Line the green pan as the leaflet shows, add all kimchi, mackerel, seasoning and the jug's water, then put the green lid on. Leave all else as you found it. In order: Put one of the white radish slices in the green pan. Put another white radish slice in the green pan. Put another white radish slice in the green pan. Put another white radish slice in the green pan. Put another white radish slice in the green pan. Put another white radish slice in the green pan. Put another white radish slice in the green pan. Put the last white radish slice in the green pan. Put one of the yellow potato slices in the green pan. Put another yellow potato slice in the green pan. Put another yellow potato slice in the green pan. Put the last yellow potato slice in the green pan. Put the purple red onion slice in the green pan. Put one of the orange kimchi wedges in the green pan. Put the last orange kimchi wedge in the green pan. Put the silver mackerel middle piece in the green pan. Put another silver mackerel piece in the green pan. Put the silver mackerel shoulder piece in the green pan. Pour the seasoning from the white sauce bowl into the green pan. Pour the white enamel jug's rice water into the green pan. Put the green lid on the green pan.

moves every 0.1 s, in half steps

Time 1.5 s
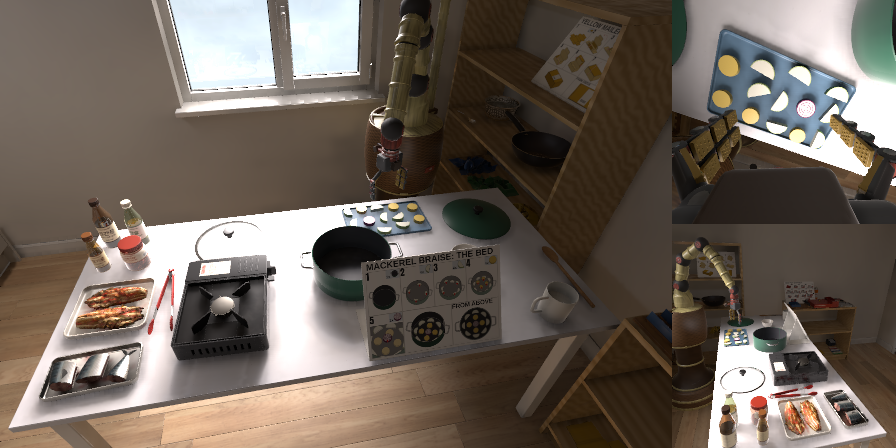C539 R555716563500600500417501444132e574563622

R501496502
R501488502
R500478504
R500454504
R499430503
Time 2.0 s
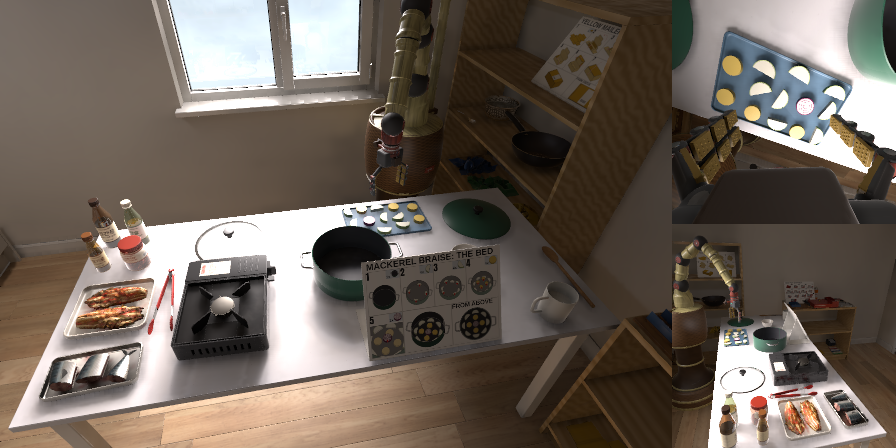C539 R555709563500600500417500444132e575560625

R500410500
R501398502
R501392502
R499392503
R499392503
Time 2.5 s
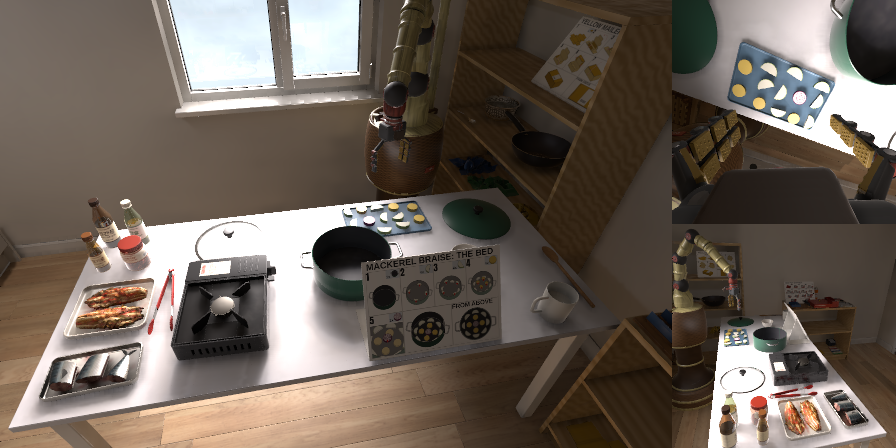C539 R555682563500600500417500444132e580549640

R499390503
R501396502
R501406502
R501428502
R499452503
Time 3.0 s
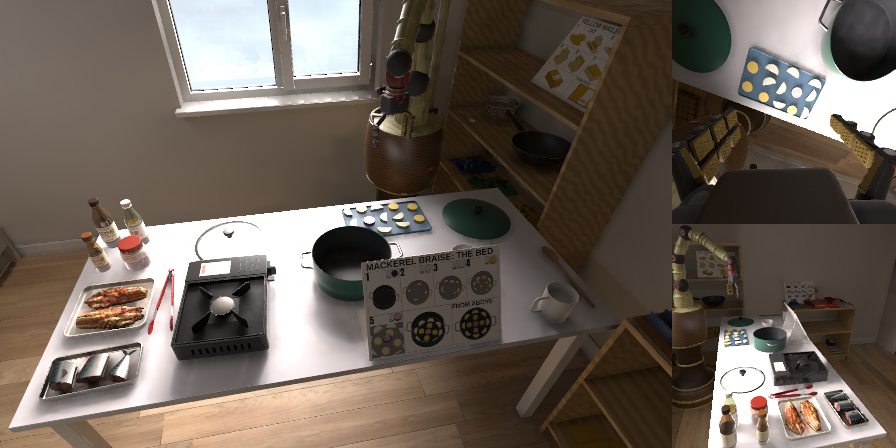C539 R555660563500600500418500443132e584543651

R499472503
hold
R501496502
hold
hold
hold
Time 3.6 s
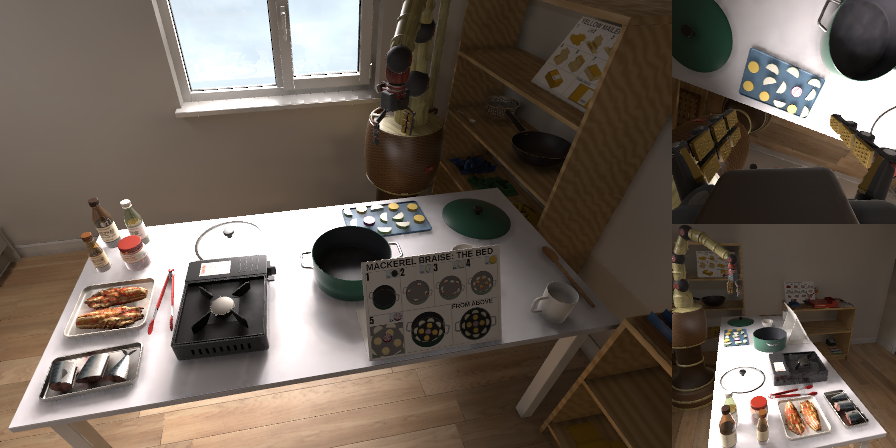C539 R555657562501600500418501443132e585542652

R500496504
R501494506
R501494506
hold
hold
hold
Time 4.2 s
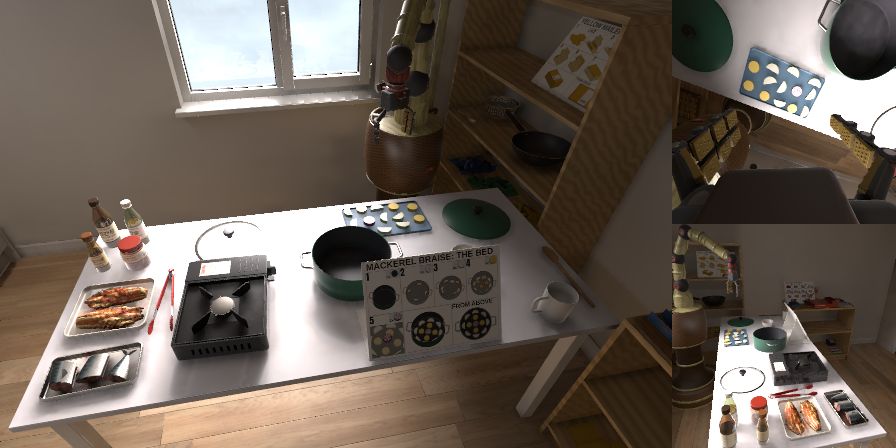C539 R555656563501600500417501443132e585542653

B500498499
B499493497
R499496503 B499488495
B499483492
B498477489
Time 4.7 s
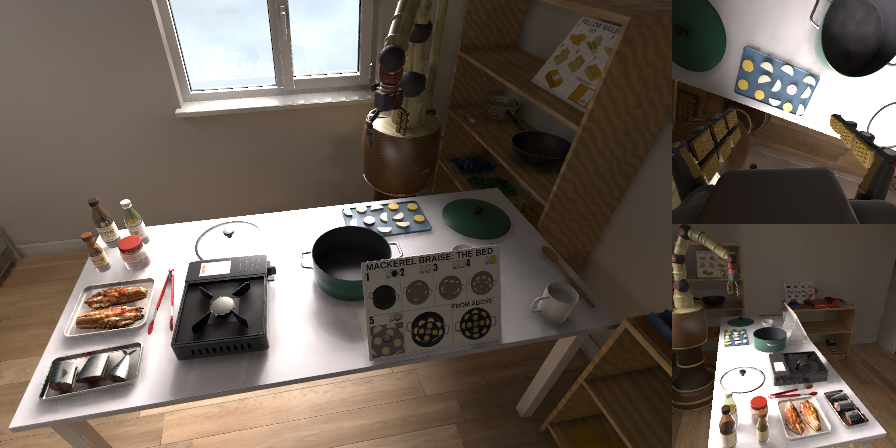C539 R548656561500600500416500445132e580542650

B497472487
B497467485
B497462483
B496458481
B496454480
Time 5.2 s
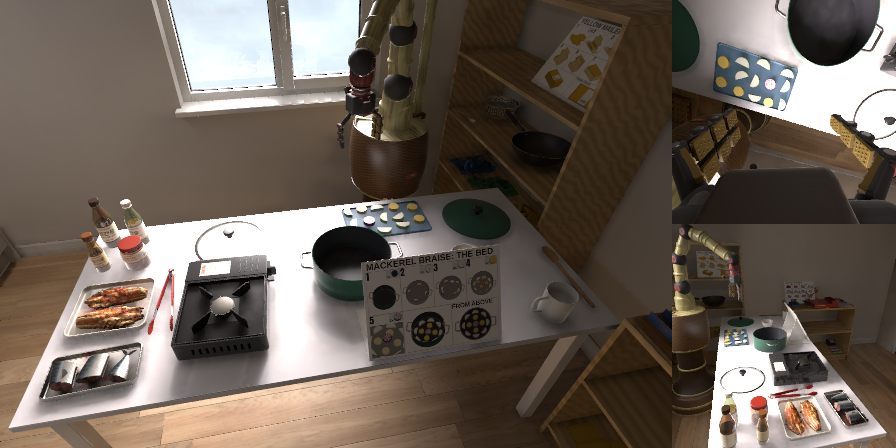C539 R522656554501600500413501450132e561542642

B495451478
B495448476
B495445475
B494443474
B494442474
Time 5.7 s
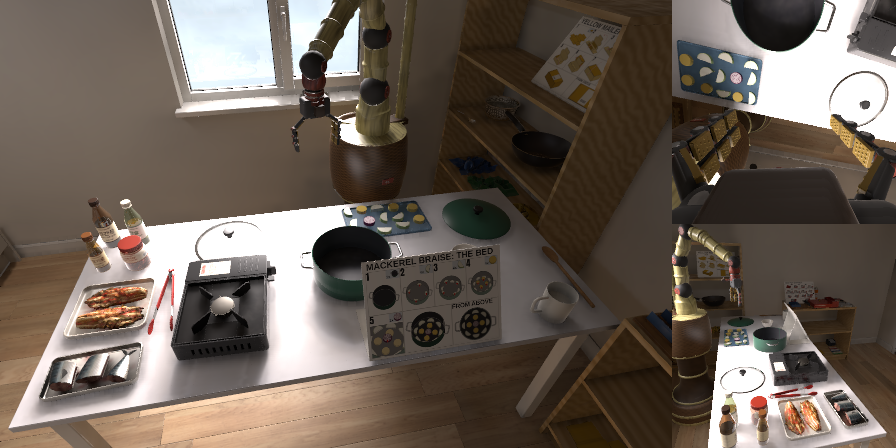C539 R483656548501600500409501459132e531542632

B494441473
B494440473
B494440473
B494440473
B494441473
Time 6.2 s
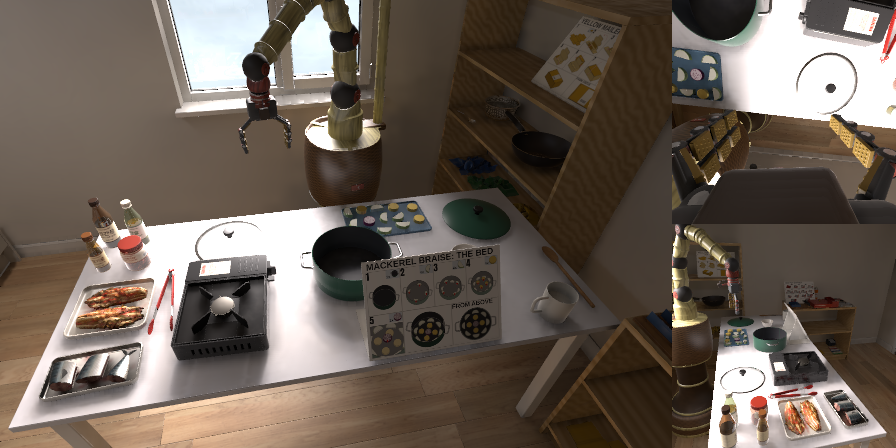C539 R440656545501600500405501468132e497542624

B494443474
B495446476
B495448477
B495451478
B496455479
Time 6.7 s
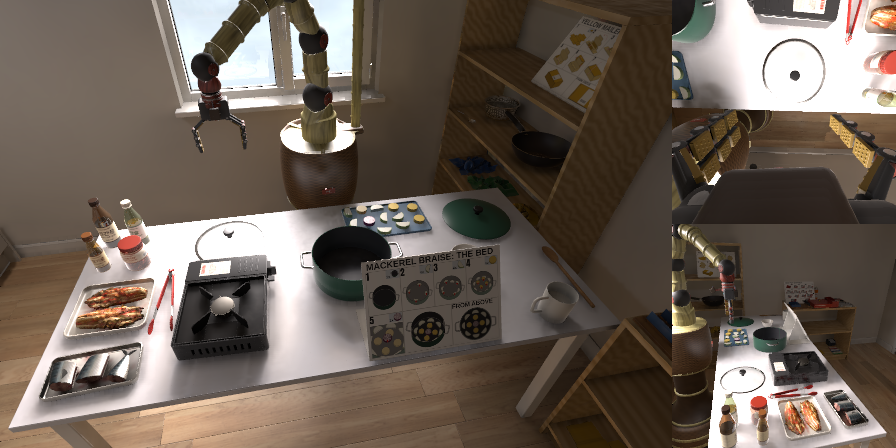C539 R406656546501600500403501476132e465542620

B496458481
B496462483
B497467485
B498473488
B498478490
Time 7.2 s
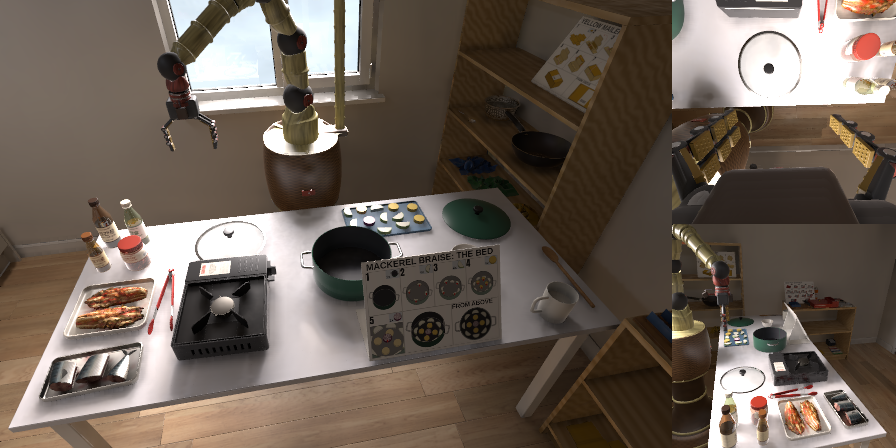C539 R378656549501600500402501482132e444542618

B498483492
B499488495
B500493497
hold
hold
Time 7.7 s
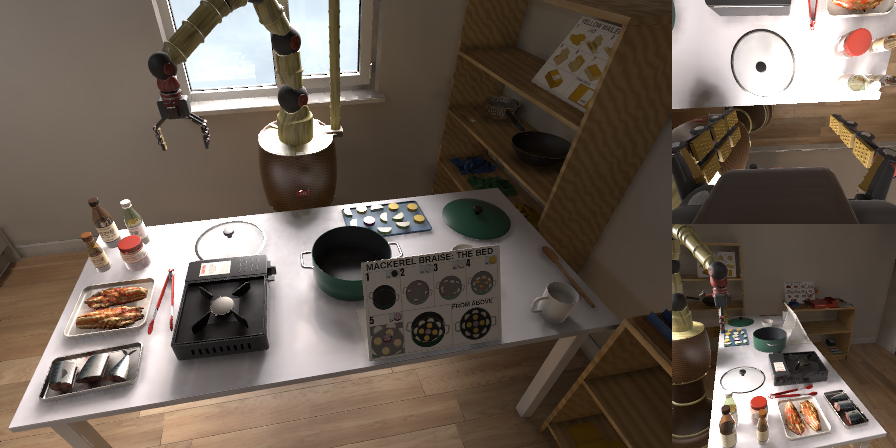C539 R372656550501600500401501484132e438542618

hold
hold
hold
hold
hold
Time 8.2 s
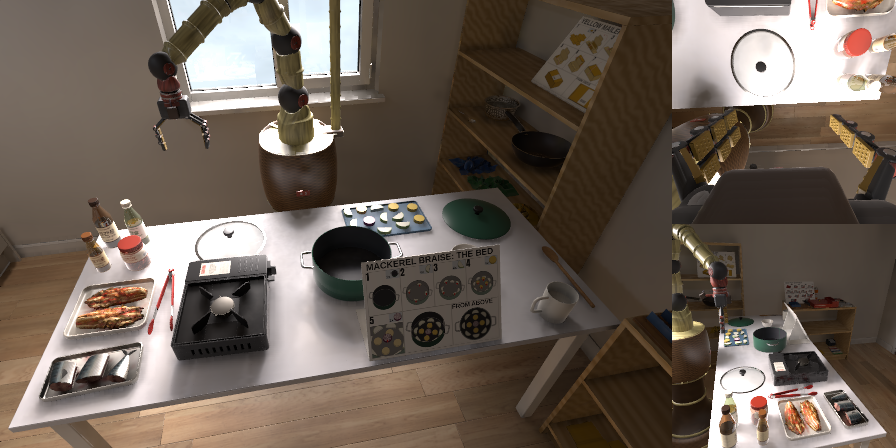C539 R373656549501600500401501484132e437542618

hold
R517496493501494502500
R533498481501488502500
R559498462500476504500
R581498447501466506500
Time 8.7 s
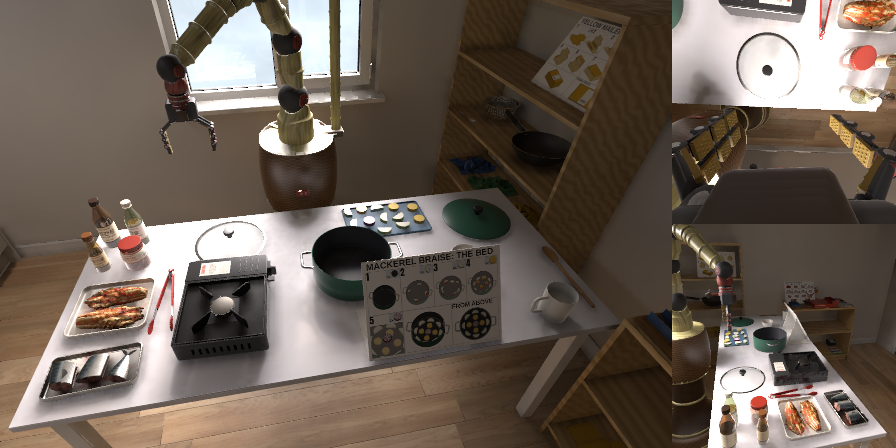C539 R382657543498600501404498471132e440542617

R597498436502462508500
R605500432501458506500
R606500431501456506500
R605498430499456507500
R607498429497458506500
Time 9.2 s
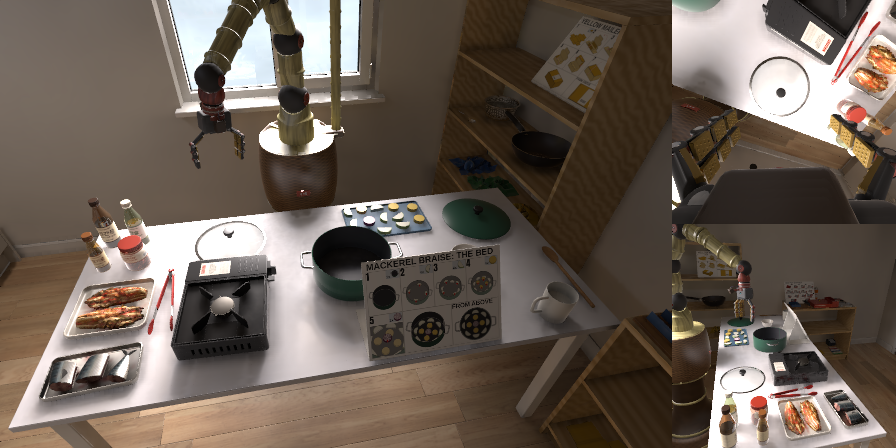C539 R410657524489599500424492436132e448542613

R607498429497458506500
R607498429498456505500
R606498427496456505500
R606500427496456505500
R606498427494456505500
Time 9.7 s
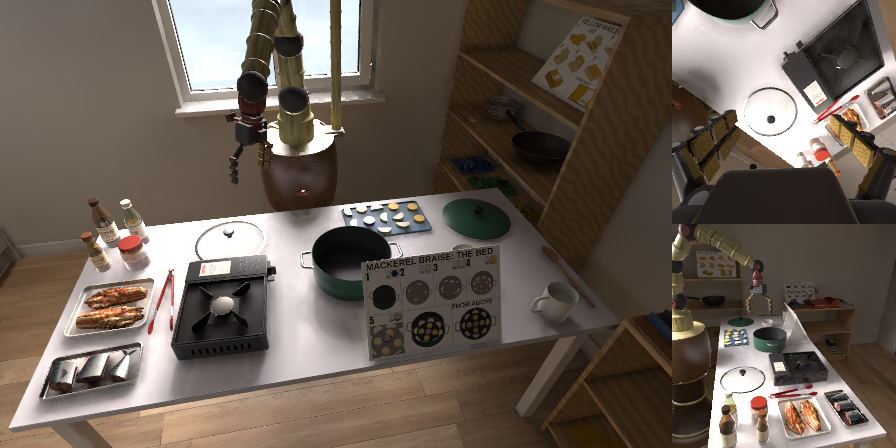C539 R439658504484598493456487411132e456544604

R607498429493456504500
R607498429493456504500
R605500428493456504500
R604500426493456504500
R605500425492456502500
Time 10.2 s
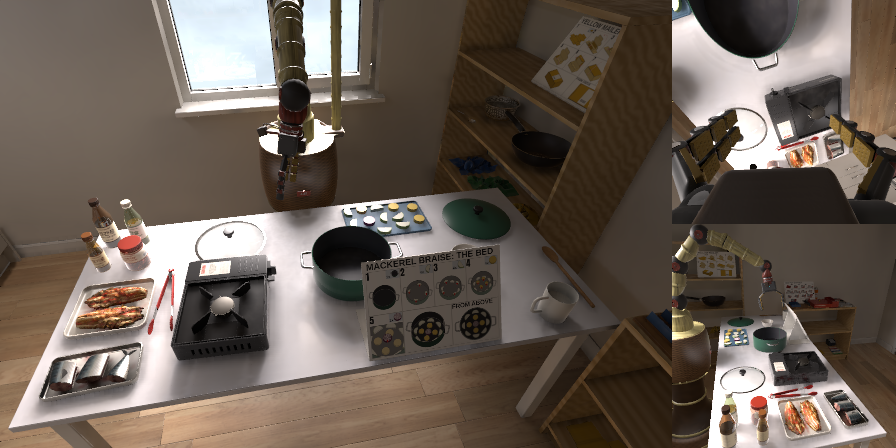C539 R468659483484597482497481402132e465548593

R606498427492456502500
R605498428490456503500
R604498426489456501500
R604498426490456498500
R604498426490456498500
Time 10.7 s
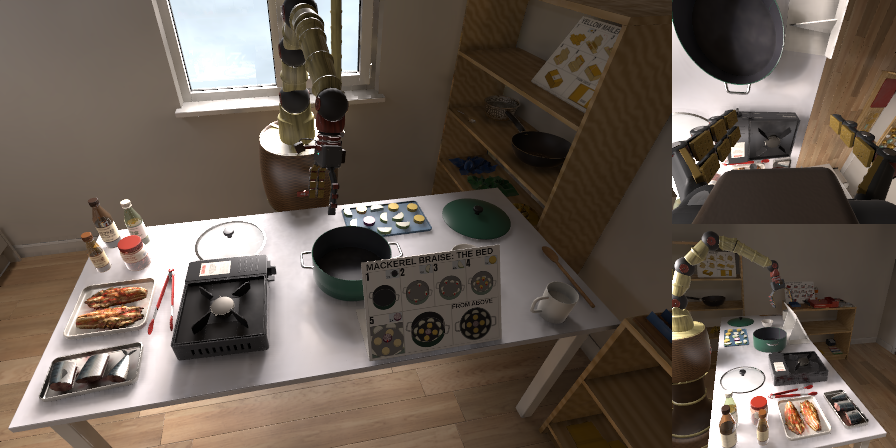C539 R497659463491595470537475410132e476556581

R604498426488456499500
R604500426488456499500
R602500427490456498500
R602498427489458497500
R604498426488456495500
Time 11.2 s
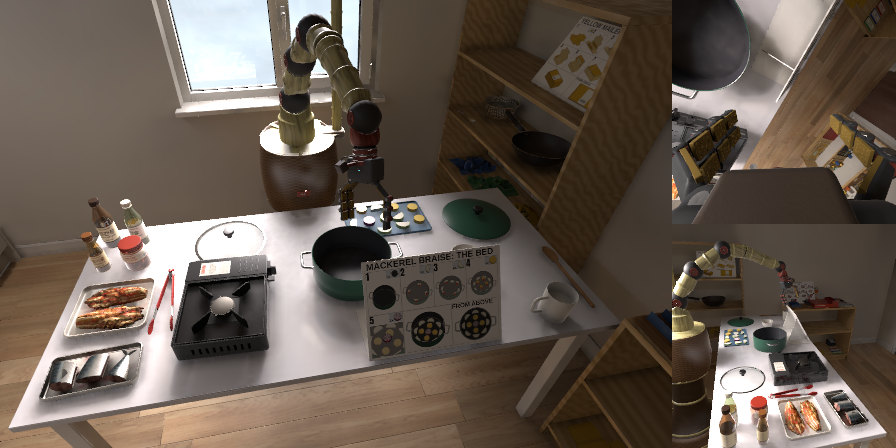C539 R526660443505592462569469434132e486568568

R602496427490456494500
R595498431491460496500
R585498438491464496500
R562498454493472495500
R537494472495482494500
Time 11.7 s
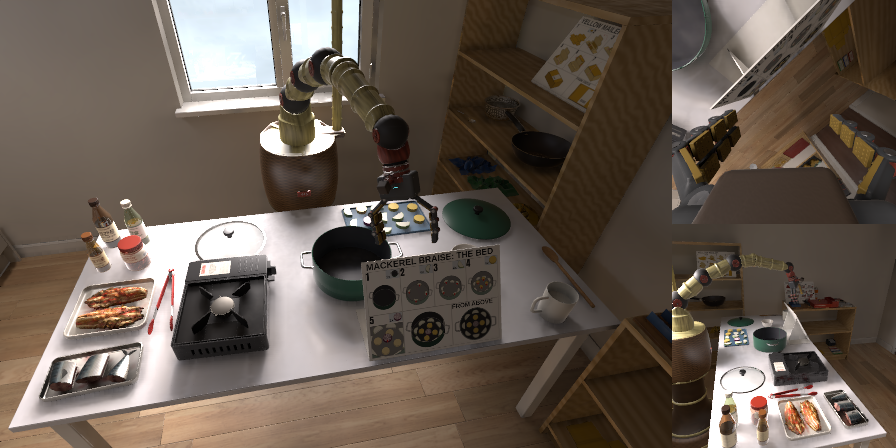C539 R550661427519590462585465461132e495588553

R512492489495492496500
hold
hold
R496498502499500498500
R497500504499500498460
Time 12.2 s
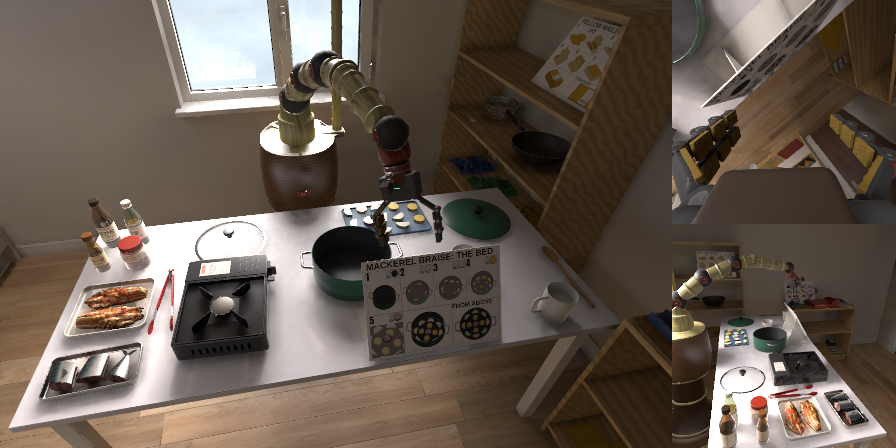C539 R551660426522589460586463464132e496590552

R497504515500502500460
R497506533503506501460
R500514561505512502500
R499522586506518503500
R500532604509522504460
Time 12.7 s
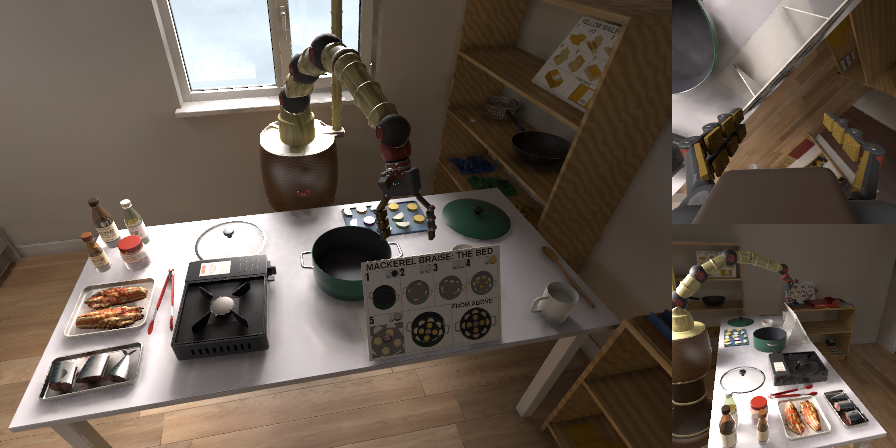C539 R551666441516591462581466453114e496580560

R502536612509524504460
R503540614511524503462
R502542612511524503500
R501548610513524503500
R501552610513524503500
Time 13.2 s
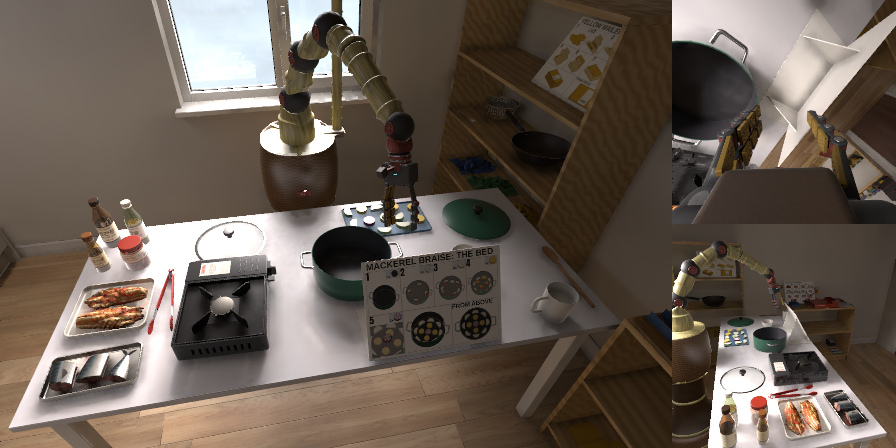C539 R552677468507594466570471435072e498568575

R500556608513526503500
R502558607513526503500
R502558605512524501500
R502558605512524501500
R501558606512524498500
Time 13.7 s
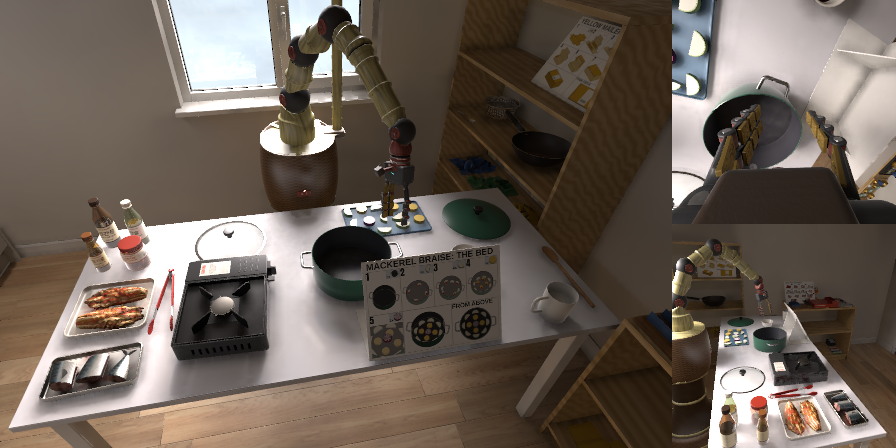C539 R553693497499597475553479418071e502565584

R501558606512524498500
R501558606512524498500
R503558606512524498500
R503558606510524497500
R502558605510524497500
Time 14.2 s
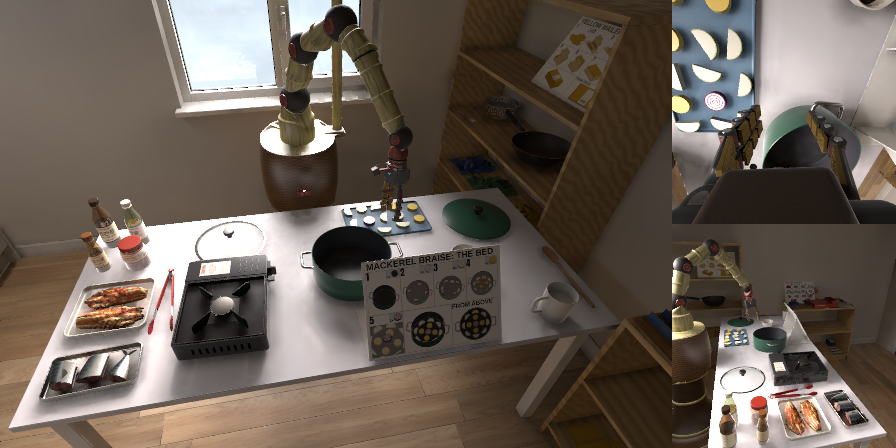C539 R555712528496599486530488405071e507566590

R501558606512524496500
R502558605511524494500
R503558606511524494500
R501558606511524494500
R501552598510522493500
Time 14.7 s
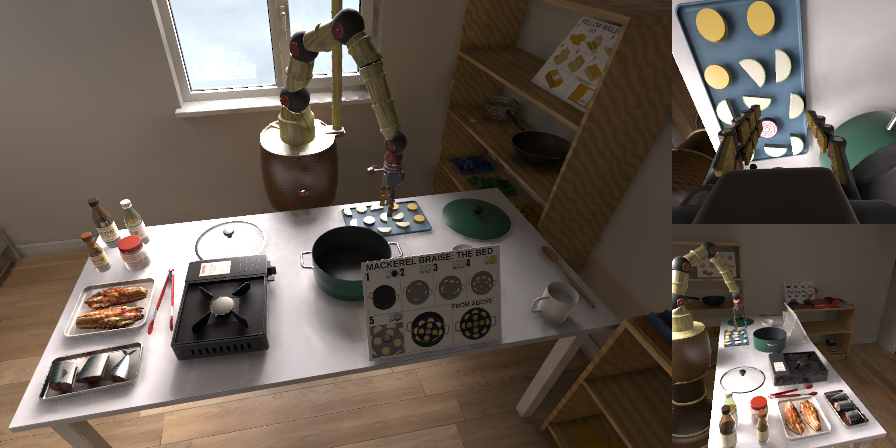C539 R556729557497600495507495400071e513570596

R501546585510520493500
R501532563507514496500
R500520538505508497500
R500508518503504496500
R498500505
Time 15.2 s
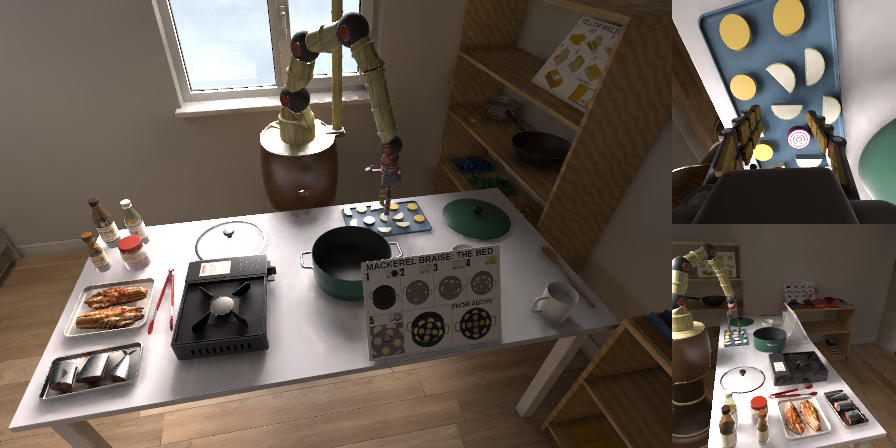C539 R556736569500600499497499400071e517573598

hold
hold
hold
hold
R496496500
hold
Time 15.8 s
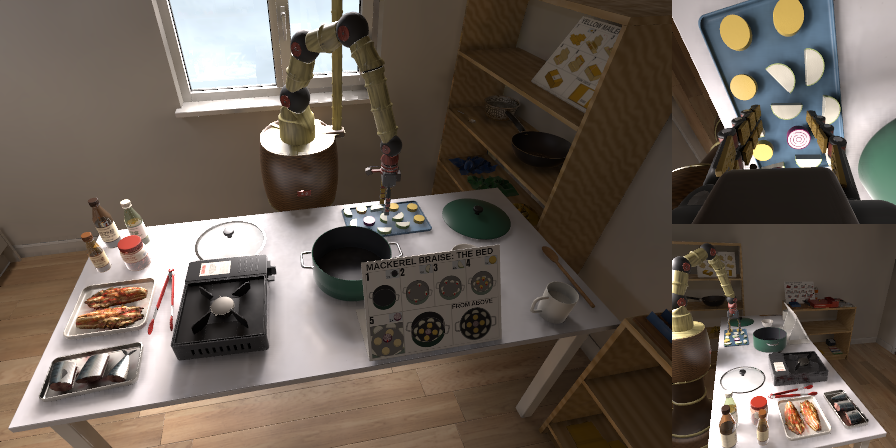C539 R556736568500600499497499400071e517573598

hold
hold
R500504500500502500500
R501510497
R504520495501502502500
R507528496501504502500
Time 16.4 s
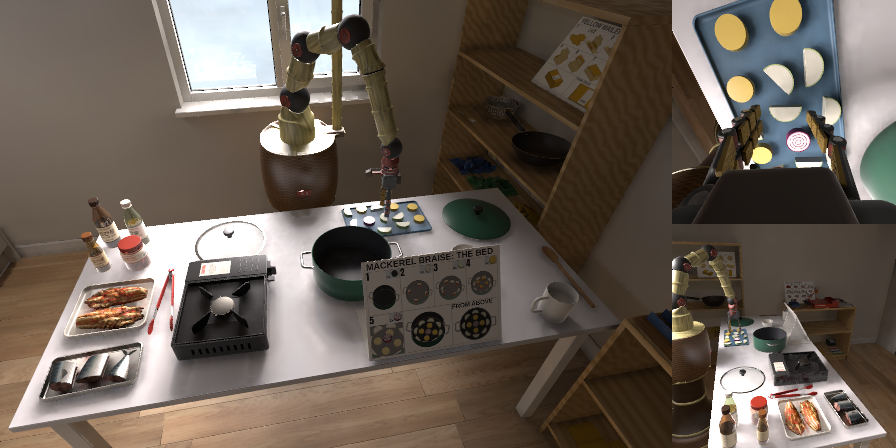C539 R557738567500600500496500400071e519575596

R505534497502504499500
R504530498
R498520501
R498508501
R498502501
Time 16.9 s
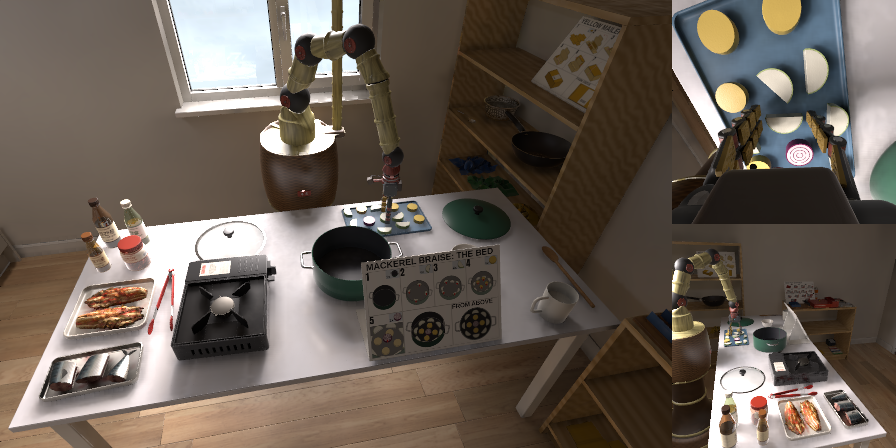C539 R558746567500600501494501400071e522581593

hold
hold
R499496503500500500483
hold
hold
